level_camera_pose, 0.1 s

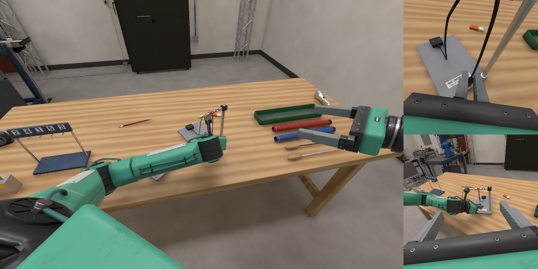R 261 261 337, -74 26 62, 64 0 76, 110. L 42 535 568, 7 56 82, 100 1 -9, 11. Camera 619, 0 67 74, 100 0 0
R565565334426526562564500576110 L511634392507556582600501491011

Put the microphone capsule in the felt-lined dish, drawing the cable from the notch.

L511632391507556582600501490008
